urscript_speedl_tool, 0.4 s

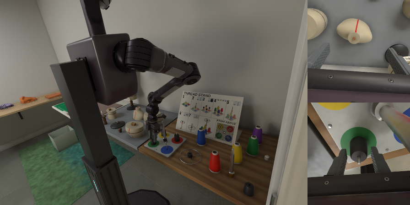R -91 592 849, -13 99 -8, 55 0 -84, 46. L -274 353 1286, 0 100 0, -73 0 68, 110. Base. Camera 645, -5 37 93, 99 14 0

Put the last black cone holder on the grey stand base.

speedl(in_tool([-0.025, 0.035, -0.130, -0.01, 0.00, -0.07]), a=5) # right
rq_move(131) # right
speedl(in_tool([0.000, 0.000, 0.000, 0.00, 0.00, 0.00]), a=5) # left
rq_move(0) # left
set_base([0.000, 0.000, 0.000])
